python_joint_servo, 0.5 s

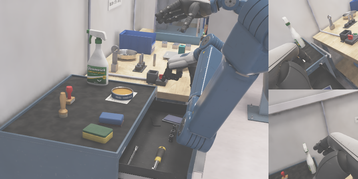R joints 57 37 -50 98 -105 41 -133, 829 -9 1301, -3 81 -58, 97 17 20, 136, tips 21 -15 175, 30 148 177, 6 149 178, -18 150 173, -40 147 146. L joints 25 1 -40 104 -23 -96 66, 739 -13 1037, 22 -9 -97, -85 -51 -15, 89, tips 21 8 177, 21 -141 178, 9 -62 105, -14 -57 94, -30 -55 85. Torso joints 572. Camera -553 1012 1631, 79 -49 -36, -50 -86 5
right.servo_j([0.986, 0.651, -0.868, 1.703, -1.835, 0.707, -2.318])
right.gripper.move(0.136)
right.move_thumb(0.021, -0.015, 0.175)
right.move_index(0.030, 0.148, 0.177)
right.move_middle(0.006, 0.149, 0.178)
right.move_ring(-0.018, 0.150, 0.173)
right.move_little(-0.040, 0.147, 0.146)
left.servo_j([0.438, 0.018, -0.693, 1.817, -0.395, -1.681, 1.159])
left.gripper.move(0.089)
left.move_thumb(0.021, 0.008, 0.177)
left.move_index(0.021, -0.141, 0.178)
left.move_middle(0.009, -0.062, 0.105)
left.move_ring(-0.014, -0.057, 0.094)
left.move_little(-0.030, -0.055, 0.085)
torso.move(0.572)

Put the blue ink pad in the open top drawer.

right.servo_j([0.986, 0.651, -0.868, 1.704, -1.836, 0.707, -2.318])
left.servo_j([0.443, 0.087, -0.755, 1.893, -0.430, -1.593, 1.296])
left.gripper.move(0.088)
left.move_ring(-0.014, -0.057, 0.093)
